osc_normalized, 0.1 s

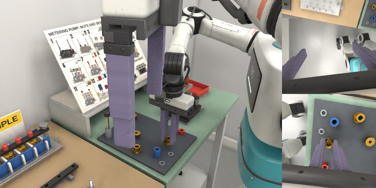R 348 -28 47, 0 0 -100, 95 -33 0, 21. L 330 320 366, 0 0 -100, 0 -100 0, 128. Base. Camera 240 609 549, 27 -84 -47, -95 -31 0

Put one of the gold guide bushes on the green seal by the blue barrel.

[-0.071, -0.064, 0.072, 0.000, 0.000, 0.000, 1.00, 0.000, 0.000, 0.000, 0.000, 0.000, 0.000, -1.00, 0.000, 0.000, 0.000]
